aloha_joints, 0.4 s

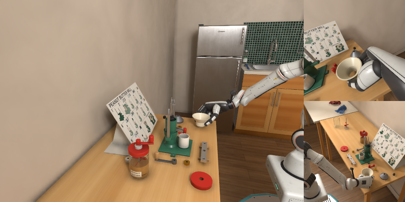R joints 44 2 132 75 54 -74, 558 -160 45, 45 65 -61, 82 -57 0, 31, tips 21 31 176, 21 104 178, 9 62 91, -14 59 81, -31 59 73. Torso joints 305. Base. Camera 545 945 568, 28 -90 -34, -96 -29 -1
[0.776, 0.031, 2.309, 1.302, 0.942, -1.285, 0.22, 0.021, 0.031, 0.176, 0.021, 0.104, 0.178, 0.009, 0.062, 0.091, -0.014, 0.059, 0.081, -0.031, 0.059, 0.073, 0.305, 0.000, 0.000, 0.000]

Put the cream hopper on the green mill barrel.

[0.658, -0.188, 2.265, 1.131, 0.739, -0.791, 0.12, 0.023, 0.058, 0.170, 0.024, 0.077, 0.172, 0.009, 0.064, 0.089, -0.014, 0.060, 0.079, -0.030, 0.059, 0.073, 0.305, 0.000, 0.000, 0.000]
